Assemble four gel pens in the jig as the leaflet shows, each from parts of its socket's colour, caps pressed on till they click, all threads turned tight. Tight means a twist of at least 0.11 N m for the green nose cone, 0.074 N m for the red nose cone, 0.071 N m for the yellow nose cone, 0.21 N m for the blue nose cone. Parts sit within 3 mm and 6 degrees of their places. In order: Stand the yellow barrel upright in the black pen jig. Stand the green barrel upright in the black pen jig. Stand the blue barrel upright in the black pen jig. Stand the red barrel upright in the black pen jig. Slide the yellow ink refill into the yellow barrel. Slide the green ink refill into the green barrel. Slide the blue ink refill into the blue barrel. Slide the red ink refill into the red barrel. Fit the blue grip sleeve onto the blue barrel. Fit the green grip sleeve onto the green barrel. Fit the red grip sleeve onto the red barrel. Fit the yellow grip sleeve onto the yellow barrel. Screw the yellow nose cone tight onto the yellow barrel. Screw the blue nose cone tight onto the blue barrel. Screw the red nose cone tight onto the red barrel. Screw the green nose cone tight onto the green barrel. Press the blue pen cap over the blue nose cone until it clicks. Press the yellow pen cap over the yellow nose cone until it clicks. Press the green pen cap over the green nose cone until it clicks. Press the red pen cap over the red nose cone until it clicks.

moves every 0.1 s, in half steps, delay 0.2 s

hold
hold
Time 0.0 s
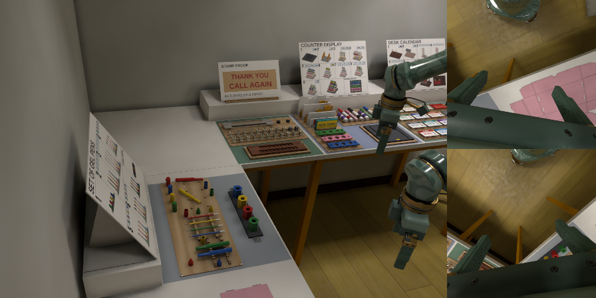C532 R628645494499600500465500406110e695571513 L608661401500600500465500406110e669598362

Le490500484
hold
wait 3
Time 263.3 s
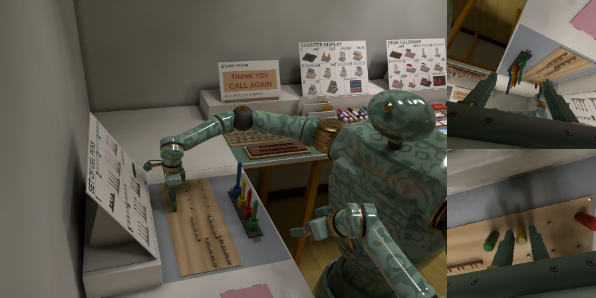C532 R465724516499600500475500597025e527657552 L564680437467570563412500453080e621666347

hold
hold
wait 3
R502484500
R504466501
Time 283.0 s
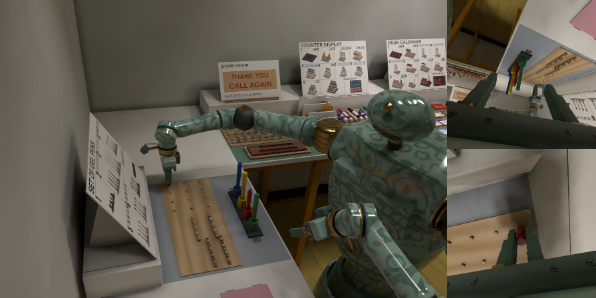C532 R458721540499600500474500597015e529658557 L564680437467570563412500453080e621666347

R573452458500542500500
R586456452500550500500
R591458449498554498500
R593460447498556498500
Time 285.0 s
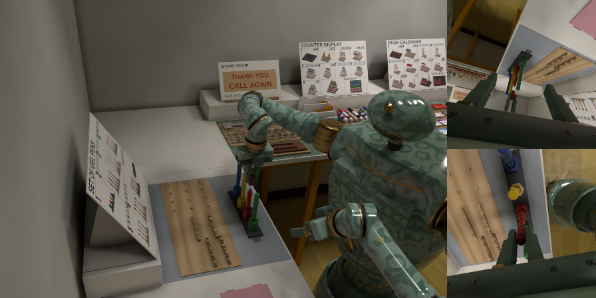C532 R533688497499600500596501527015e536649568 L564680437467570563412500453080e621666347

hold
hold
hold
R500504500500502500500
R500508502
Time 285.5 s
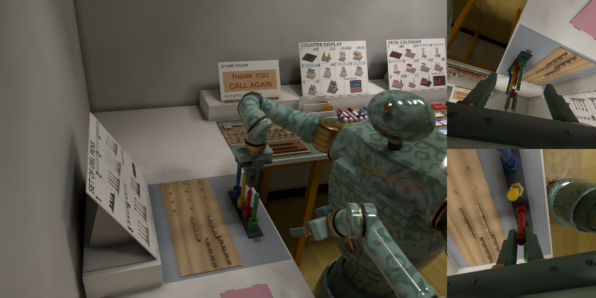C532 R533689497499600500596500528015e536649568 L564680437467570563412500453080e621666347

R500518502500502500500
R502524502
R502524500
R502520500
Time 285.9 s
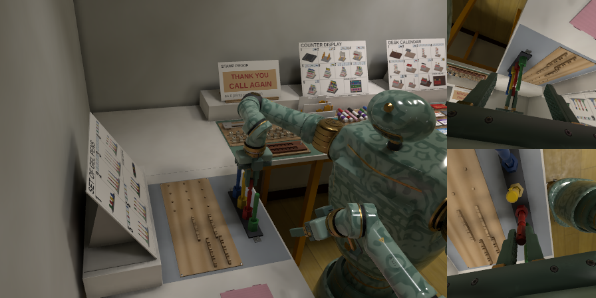C532 R532692498500600500596500526015e536650568 L564680437467570563412500453080e621666347

R500516500
R500514500
R500514500
R500516500
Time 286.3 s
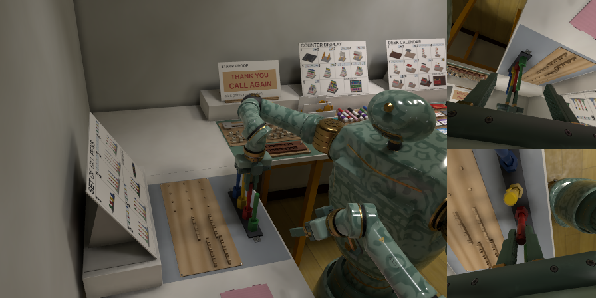C532 R533695498499600500597501526015e537652569 L564680437467570563412500453080e621666347

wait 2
R500512502
R500508502
R500502502
R500496500
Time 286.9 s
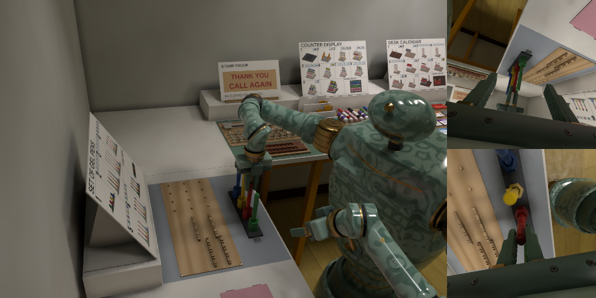C532 R533695498499600500597501526015e536652569 L564680437467570563412500453080e621666347

R500492500
R502492500
R502494500
hold
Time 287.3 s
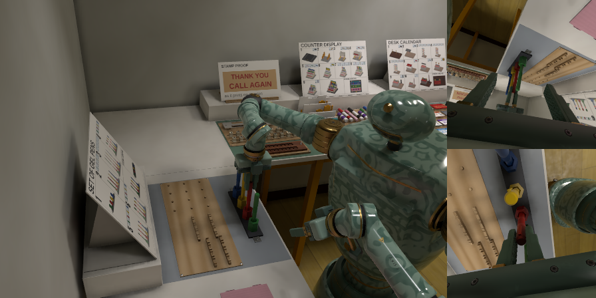C532 R532694498500600500596500526015e536652569 L564680437467570563412500453080e621666347

hold
hold
R500504500
R500508500500500500510
R502508500
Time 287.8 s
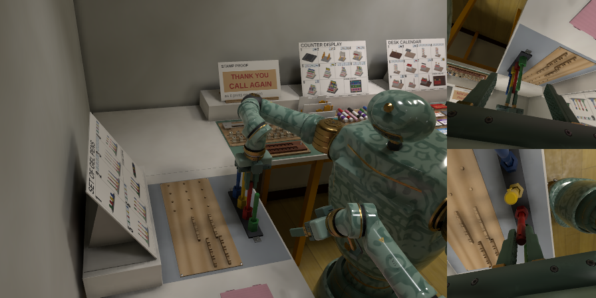C532 R533694498500600500596500526015e537652569 L564680437467570563412500453080e621666347

hold
hold
R500496500
R500482500
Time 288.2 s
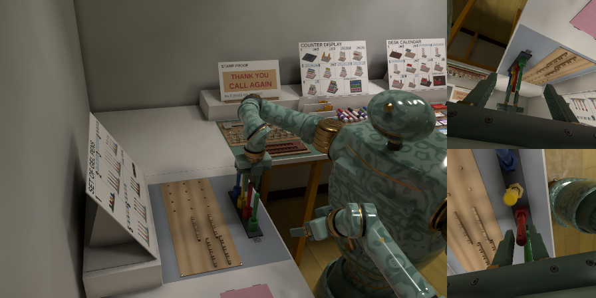C532 R533695498500600500597500526025e537652569 L564680437467570563412500453080e621666347

R500466500
R498446500
R492428497500500500535
R477418492
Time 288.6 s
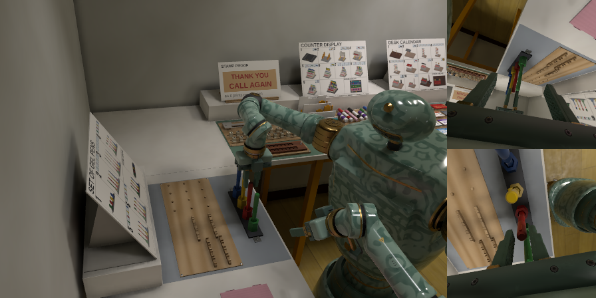C532 R532691498500600500596500526025e536651568 L564680437467570563412500453080e621666347

R461416490
R457430489
R465450491
R481474495
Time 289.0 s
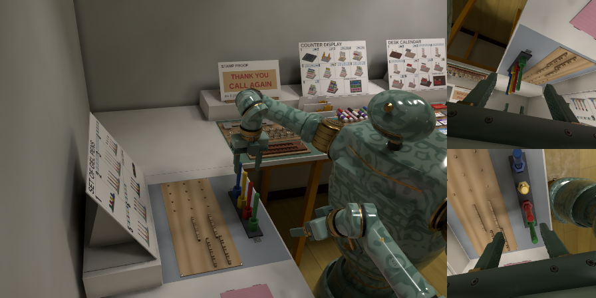C532 R527674496500600500597500526060e534644565 L564680437467570563412500453080e621666347

hold
hold
R500500500
hold
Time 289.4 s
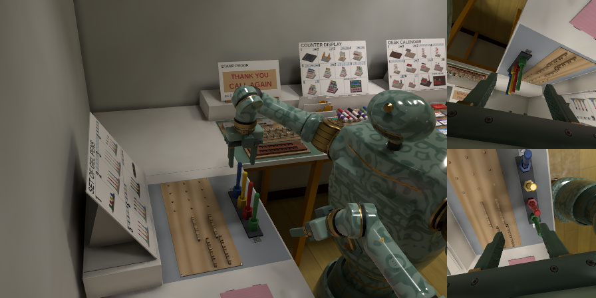C532 R523669495500600500597500526060e533641562 L564680437467570563412500453080e621666347

hold
hold
hold
hold
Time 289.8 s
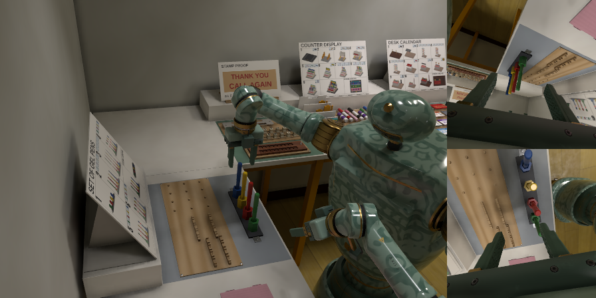C532 R523669495500600500597500526060e533641562 L564680437467570563412500453080e621666347

hold
hold
hold
hold
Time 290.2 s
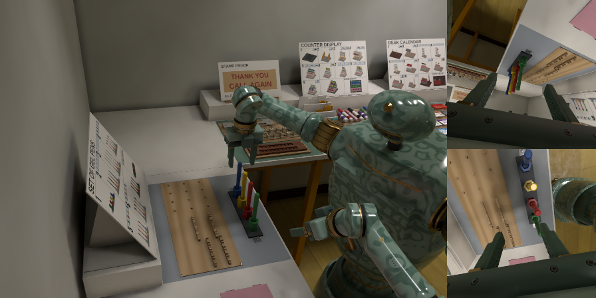C532 R523669495500600500597500526060e533641562 L564680437467570563412500453080e621666347

done
